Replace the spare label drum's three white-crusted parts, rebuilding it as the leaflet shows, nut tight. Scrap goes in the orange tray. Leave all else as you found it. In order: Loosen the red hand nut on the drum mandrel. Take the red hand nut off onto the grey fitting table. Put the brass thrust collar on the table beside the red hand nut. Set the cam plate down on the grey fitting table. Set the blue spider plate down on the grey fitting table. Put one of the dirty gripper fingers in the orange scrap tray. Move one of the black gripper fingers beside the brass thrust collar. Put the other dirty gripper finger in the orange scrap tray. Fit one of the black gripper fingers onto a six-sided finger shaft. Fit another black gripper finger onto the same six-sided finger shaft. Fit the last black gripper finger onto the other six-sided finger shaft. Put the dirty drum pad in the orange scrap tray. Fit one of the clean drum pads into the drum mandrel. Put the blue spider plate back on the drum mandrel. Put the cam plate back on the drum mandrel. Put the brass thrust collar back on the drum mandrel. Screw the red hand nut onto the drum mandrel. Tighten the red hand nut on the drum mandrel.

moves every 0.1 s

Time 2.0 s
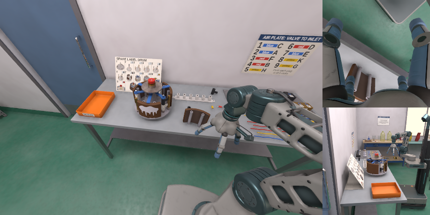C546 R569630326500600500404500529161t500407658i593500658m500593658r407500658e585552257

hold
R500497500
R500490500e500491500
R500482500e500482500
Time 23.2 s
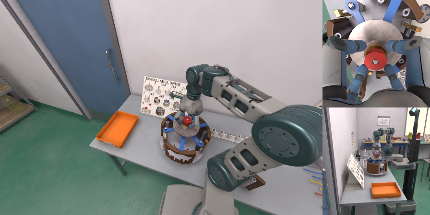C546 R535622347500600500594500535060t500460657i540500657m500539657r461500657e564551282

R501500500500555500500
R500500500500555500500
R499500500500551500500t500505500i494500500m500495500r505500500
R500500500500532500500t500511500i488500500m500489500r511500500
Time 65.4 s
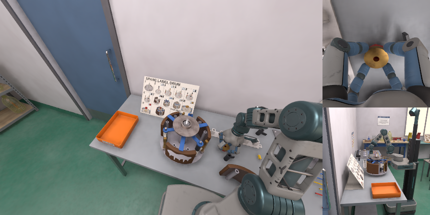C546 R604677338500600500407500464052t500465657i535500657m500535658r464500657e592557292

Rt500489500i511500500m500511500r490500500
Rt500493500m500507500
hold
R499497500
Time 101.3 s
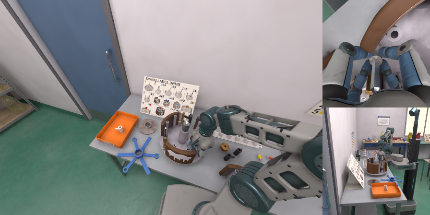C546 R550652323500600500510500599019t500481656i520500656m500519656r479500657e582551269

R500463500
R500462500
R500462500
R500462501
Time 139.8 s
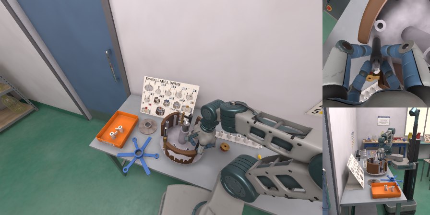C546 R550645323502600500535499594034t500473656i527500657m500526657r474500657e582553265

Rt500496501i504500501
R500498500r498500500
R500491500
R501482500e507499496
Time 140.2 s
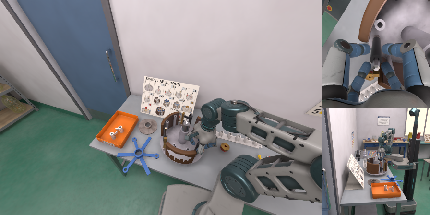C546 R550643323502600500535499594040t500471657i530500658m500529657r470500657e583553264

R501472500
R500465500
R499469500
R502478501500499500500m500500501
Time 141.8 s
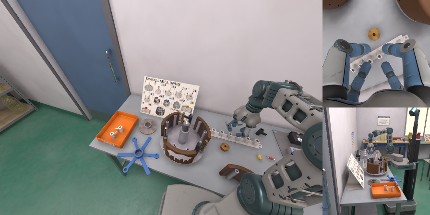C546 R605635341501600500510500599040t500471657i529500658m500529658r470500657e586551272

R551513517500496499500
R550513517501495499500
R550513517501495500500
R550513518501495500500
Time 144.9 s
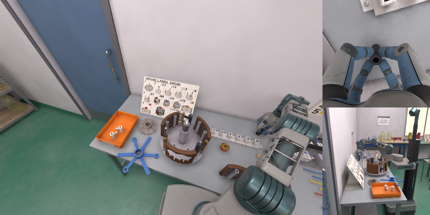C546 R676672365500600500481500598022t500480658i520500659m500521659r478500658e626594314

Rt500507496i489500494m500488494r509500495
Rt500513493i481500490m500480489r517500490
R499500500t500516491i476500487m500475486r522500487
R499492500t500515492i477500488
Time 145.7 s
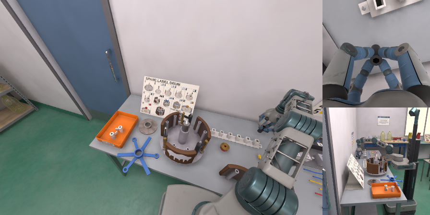C546 R672662365500600500486500599020t500481657i519500657m500520658r480500657e624588312

R464462495500509500500
R458464494500509500500
R456466494500508501500
R454468495500508501500
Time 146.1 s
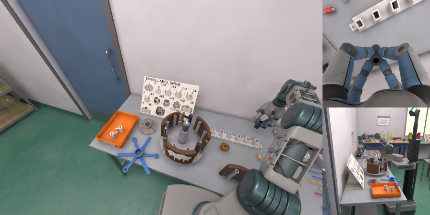C546 R656647363501600501499499600020t500481657i519500657m500520658r480500657e613571305

R453469494499508501500
R452470494499507501500
R451471494499507501500
R451473494499507501500
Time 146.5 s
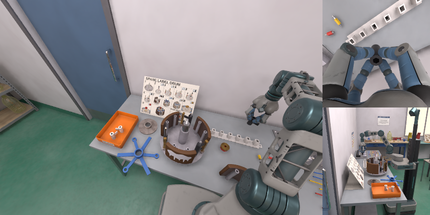C546 R638635360501600500509499600020t500481657i519500657m500520658r480500657e600560297

R451474494500507501500e478486482
R450474495500507501500e480488482
R450475493499507501500e480490484
R449476494499506501500
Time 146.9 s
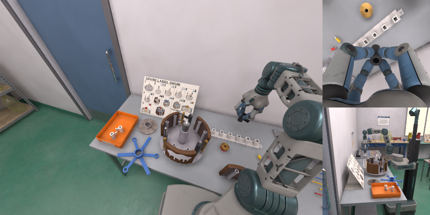C546 R614623358500600501521499598020t500481657i519500657m500520658r480500657e590554289

R449477495499506501500
R449477494499507501500
R448479494499507500500
R448480494500507500500
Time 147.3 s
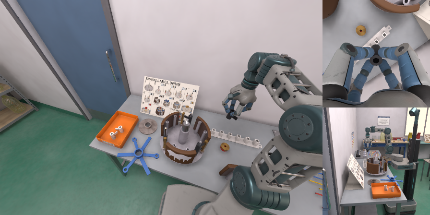C546 R592613355500600500531500595020t500481657i519500657m500520658r480500657e581552284

R447481494500506500500
R448481494499507501500
R447482494499507500500
R447483494500507500500
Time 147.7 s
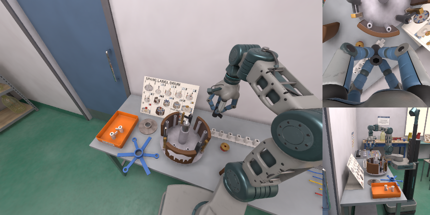C546 R569605352500600500541500591020t500481657i519500657m500520658r480500657e575551281

R447484493500507500500
R446486494500508500500
R444489495499508500500e486500510
R445493494499508501500
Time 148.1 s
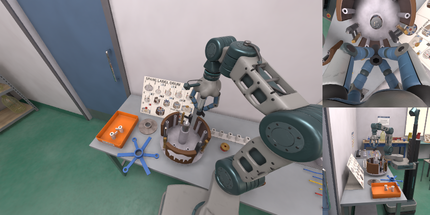C546 R549600350501600501550499586020t500481657i519500657m500520658r480500657e569551283

R445497493500508501500
R444502493500509500500
R446507494500509500500
R452516495500509501500
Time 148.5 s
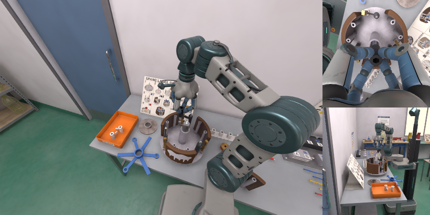C546 R522600347501600500562499578020t500481657i519500657m500520658r480500657e560551288

R458524495500509501500
R469532496500509501500
R480537498500508500500
R491532499500505501500
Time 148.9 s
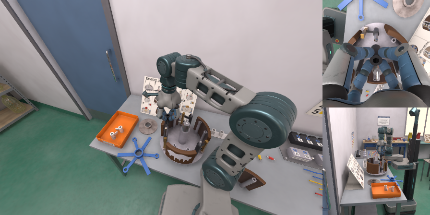C546 R509611345501600500571500570020t500481657i519500657m500520658r480500657e554551291

R498524499501502501500
R501512500
R501503500
hold
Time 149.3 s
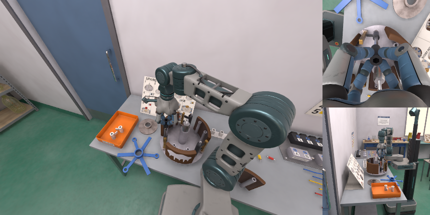C546 R507620345500600500574500568020t500481657i519500657m500520658r480500657e555551291

R500500500
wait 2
R500501500500501500500
R500503500501503500500
R500504501502503500500
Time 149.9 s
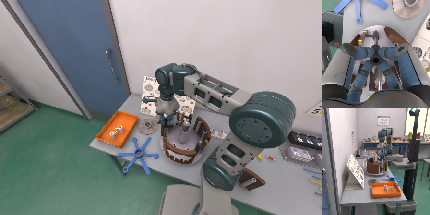C546 R507620345500600501575499566020t500481657i519500657m500520658r480500657e555551291

R500504500
R500504500
R500505500
R500505500
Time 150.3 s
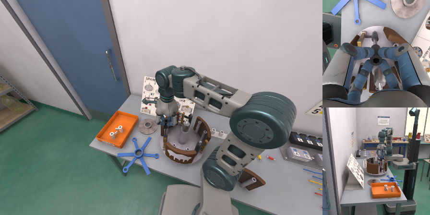C546 R507623345500600502576499565020t500481657i519500657m500520658r480500657e555551290

R500504500
R501504500
R501504500
R500503500
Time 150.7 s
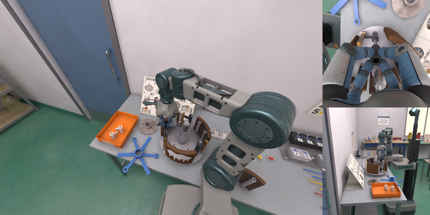C546 R507624346500600502576499565020t500481657i519500657m500520658r480500657e555551291

hold
hold
hold
hold
R500507500
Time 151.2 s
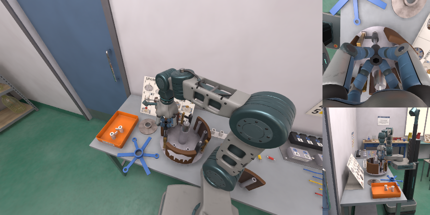C546 R507625346500600502576499565020t500481657i519500657m500520658r480500657e555551291

R500514500
R500521500
R500525499
R501525499
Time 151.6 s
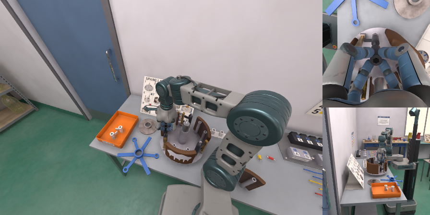C546 R507633345500600502576499565020t500481657i519500657m500520658r480500657e554551292

R500522500
R500517500
R500512500e500502505
R500508500t500514493i478501488r521501488
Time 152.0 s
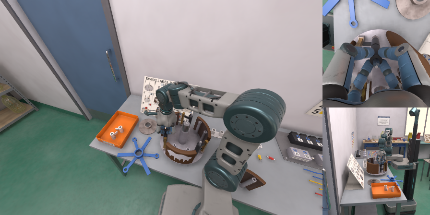C546 R507642345500600502576498565020t500481657i519500657m500520658r480500657e553551294

R501507500500500500500t500510495i483501491m500482491r516501492
R500504500t500504498i494500497m500494497r506500497
Rt500499500i501500500m500501500r499500500
Rt500497500i503500500m500503500r497500500
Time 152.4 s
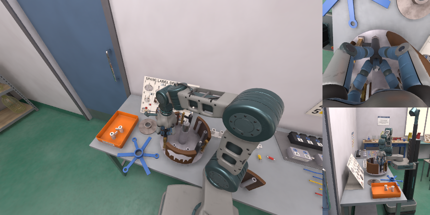C546 R507643345500600502576498565023t500479657i520500658m500521658r478500657e552552295

Rt500495500i505500500m500505500r495500500
R500500500t500491500i510500500m500509500r491500500
Rr493500500
Ri505500499m500505499r497500500
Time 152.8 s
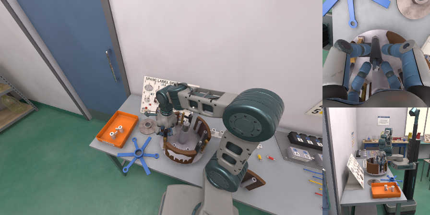C546 R507643345500600502576499565040t500471657i529500658m500529658r470500657e552552295

Rt500499500i501500499m500501499
R500500499
R500501499i500500501
hold
hold
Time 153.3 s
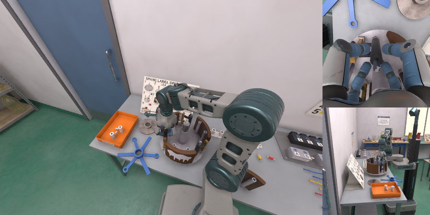C546 R507643345500600502576498565040t500471657i529500658m500530657r471500657e552552295

hold
R500493500
R500487500
R500485500
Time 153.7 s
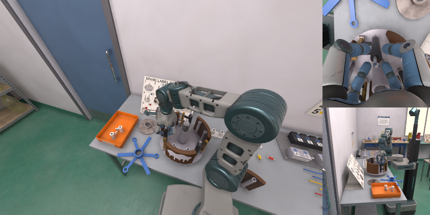C546 R507640345500600502576499565040t500471657i529500658m500530657r471500657e553551294

R500486499
R500491500
hold
hold
hold
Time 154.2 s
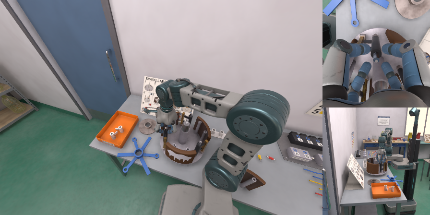C546 R507637345500600502576499565040t500471657i529500658m500530657r471500657e554551293

Ri501500500r499500501
Rt500491503i514500503m500509503r485500505
Rt500471506i540500505m500530506r453500505
Rt500452504i569500496m500548504r425500492
Rt500451498i571500485m500550499r425500480
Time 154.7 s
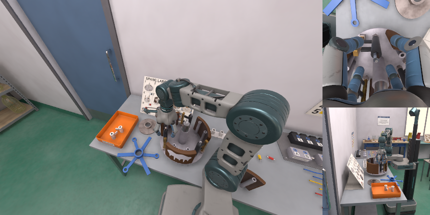C546 R507637345500600502576499565075t500452662i552500663m500546662r445500663e554551293

Rt500467495i552500481m500539495r447500477
Rt500481495
Ri514500490r487500490
Ri511500491m500504498
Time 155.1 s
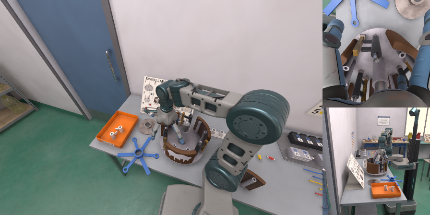C546 R507637345500600502576499565161t500409658i614500646m500591659r380500642e554551293

R500499499500499500500t500505499i509500493m500496499
R499493496500497500500t500512500m500489500
R498487491500494500500t500511500m500489500
R495481479500491499500t500511500m500489500
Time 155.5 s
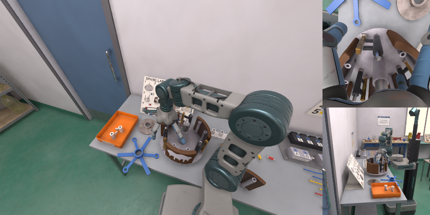C546 R506634343500600502572498569147t500417658i624500638m500584658r376500638e555551291

R494477466500488499500t500511499m500490499
R500477458499486500500t500511499m500490499
R509479456499485500500t500511500m500490500
R521483460498485500500t500513500m500488500
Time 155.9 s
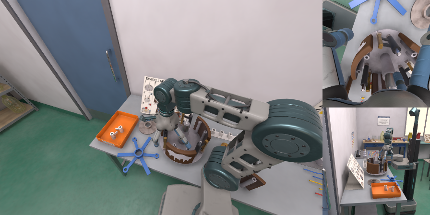C546 R506625329500600502560498580125t500429657i624500638m500573657r376500638e565551283

R531486465498484499500t500513500m500488500
R537491475498485499500t500512500m500489500
R537496483498486500500t500512500m500488500
R526501491498490499500t500512500m500488500
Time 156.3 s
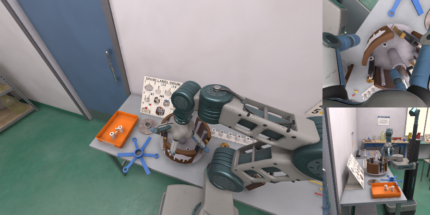C546 R521620315499600501538499593093t500446657i624500638m500559658r376500638e580555274

R513506496499494499500t500512500m500488500
R503516500t500512500m500488500
R501526500t500512500m500488500
R501532500t500512500m500487500
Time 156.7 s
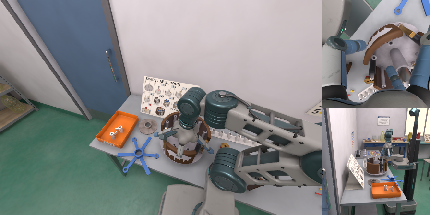C546 R524627314500600500533500595064t500462657i624500638m500544658r376500638e582555272

R500533500t500511500m500487500
R500526500t500505500m500487500
R500517500t500504500m500494500
R501512500m500495500
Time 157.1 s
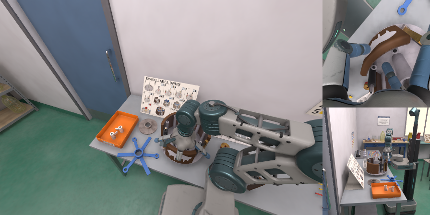C546 R524638314500600500533500595040t500471657i624500638m500530658r376500638e580554273

R500510500t500504499i499500501m500495498r501500501e499496504
R500510500t500501500i499500500m500499500r500500499e499495505
R501510500i500500499m500499500r500500499e498496504
R500511500i501500499r499500499
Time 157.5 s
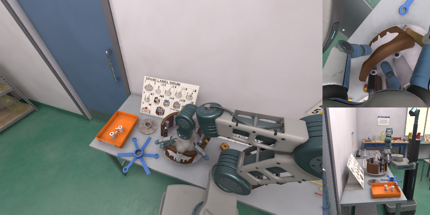C546 R524643314500600500533500595036t500473657i623500639m500528657r376500638e579553275

R500511500t500505500m500495500
R500510500t500505500
R500510500t500505500m500495500
R500510499t500505500m500495500
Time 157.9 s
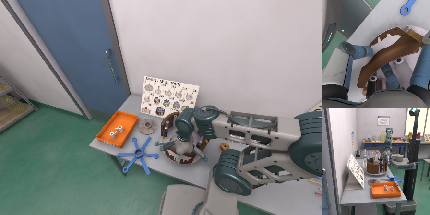C546 R524647314500600500533500595028t500478657i625500637m500524657r375500637e577552277

R500508500500499500500t500505500m500495500
R500504500t500505500m500495500
Rt500505500m500495500
Rt500501500m500495500
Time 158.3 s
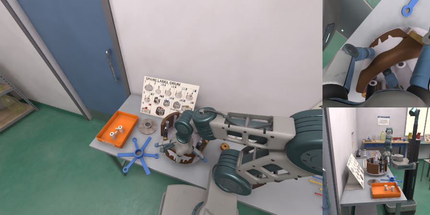C546 R524650314500600500532500595017t500483658i625500638m500519657r375500637e576552277

Rt500499500m500495500
Rt500504498i499500501m500495498r501500501
Rt500509496i494500505m500490494r506500505
R500499500t500514493i493500506m500484490r507500506
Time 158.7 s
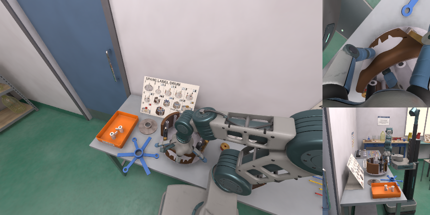C546 R524650314500600500532500595012t500485657i622500640m500516657r378500640e576552277

R500492500i493500506m500483490r507500506
R500482500i493500505m500482490r507500505
R500471500i493500505r507500505
R500463500i493500505r507500505
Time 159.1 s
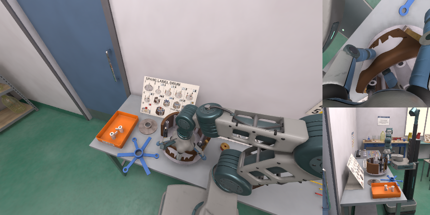C546 R524641314500600500532500595010t500486656i613500646m500515657r387500646e579553275

R500459500i493500505r507500505
R500456499i493500505r507500505
R500451500i493500504r507500504
R499448501500499500500t500510495i493500504r507500504
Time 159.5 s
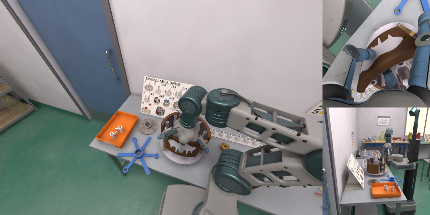C546 R524624314500600500532500595010t500487656i606500651m500515657r393500651e583554272

R497451502500494500500
R494457503499489499500i494500503r506500503
R487464508499485499500
R480470513500482499500
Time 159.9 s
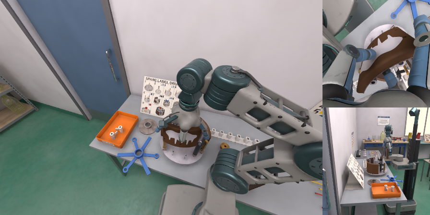C546 R520603317500600500514500599010t500487656i599500655m500515657r401500655e579553275

R475478516500481499500
R472484518500482500500
R469489520500482500500
R467492522501482500500
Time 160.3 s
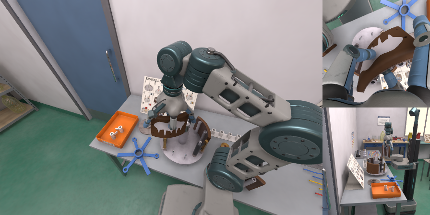C546 R508597325500600499486501599010t500487656i599500655m500515657r401500655e566551283

R465496523501482500500
R464499524501481501500
R462503525501481501500
R462505525501482500500
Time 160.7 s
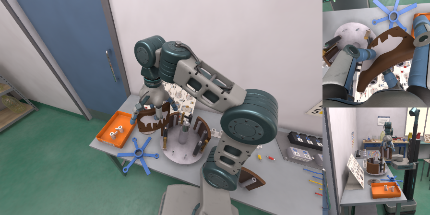C546 R492597336500600500459500591010t500487656i599500655m500515657r401500655e549551293

R461508525501482500500
R461510525500482501500
R461512526500482501500
R461515526501482500500
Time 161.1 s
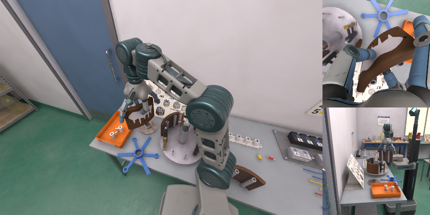C546 R477601345500600499439501579010t500487656i599500655m500515657r401500655e532556304

R461518525502482500500
R462519525501481501500
R463521524501481501500t500509496i499500501m500482489r502500501
R463523524501482501500
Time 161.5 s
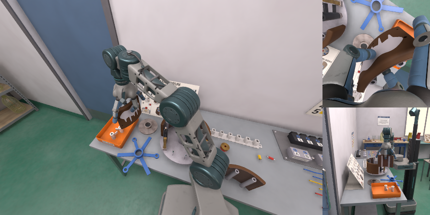C546 R459611358501600499417501556010t500486656i598500656m500515657r402500656e515564313

R465526523501482501500
R467528522501482501500
R470531520501482500500
R473534518501482500500t500510495i501500499e474529514
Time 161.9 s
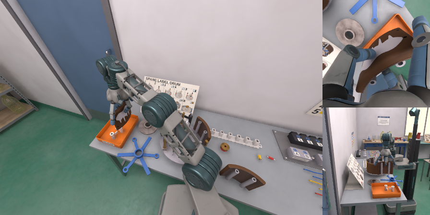C546 R445624367501600499405501531010t500486657i598500656m500515657r403500656e499575321

R477539515501482501500e481527512
R482542512501482501500e489524509
R489544507501486501500i499500500
R495544503501491501500
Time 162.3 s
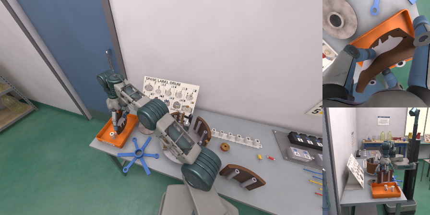C546 R439642371500600500400500508010t500486657i598500656m500515657r403500656e493586325

R500540501
R501534500
R500523499500500500500
R500514499
